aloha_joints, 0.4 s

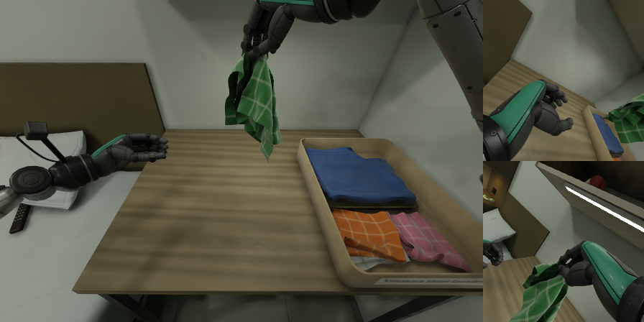R joints 84 36 -41 111 62 -71 30, 537 -24 1207, 36 35 -86, 71 49 50, 0, tips 19 52 120, 24 62 127, 4 47 122, -12 49 122, -27 50 109. L joints 7 69 -7 117 115 -18 35, 520 198 1009, 19 -96 -21, -98 -20 0, 34, tips 14 -22 124, 21 -71 125, 4 -71 125, -13 -72 122, -27 -74 109. Torso joints 225. Base. Head 0 32. Camera 150 2 1284, 76 0 -65, 0 -100 0
[0.117, 1.208, -0.115, 2.044, 2.001, -0.316, 0.611, 0.35, 0.014, -0.022, 0.124, 0.021, -0.071, 0.125, 0.004, -0.071, 0.125, -0.013, -0.072, 0.122, -0.027, -0.074, 0.109, 1.467, 0.636, -0.717, 1.940, 1.082, -1.236, 0.520, 0.00, 0.019, 0.052, 0.120, 0.024, 0.062, 0.127, 0.004, 0.047, 0.122, -0.012, 0.049, 0.122, -0.027, 0.050, 0.109, 0.225, 0.000, 0.000, 0.000, -0.001, 0.559]

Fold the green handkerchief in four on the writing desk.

[0.121, 1.207, -0.118, 2.043, 2.000, -0.317, 0.612, 0.36, 0.015, -0.023, 0.124, 0.021, -0.071, 0.125, 0.004, -0.072, 0.125, -0.013, -0.072, 0.122, -0.027, -0.074, 0.109, 1.467, 0.635, -0.718, 1.938, 1.083, -1.236, 0.519, 0.00, 0.020, 0.074, 0.106, 0.020, 0.035, 0.116, 0.004, 0.045, 0.120, -0.012, 0.049, 0.122, -0.027, 0.050, 0.109, 0.225, 0.000, 0.000, 0.000, 0.000, 0.560]
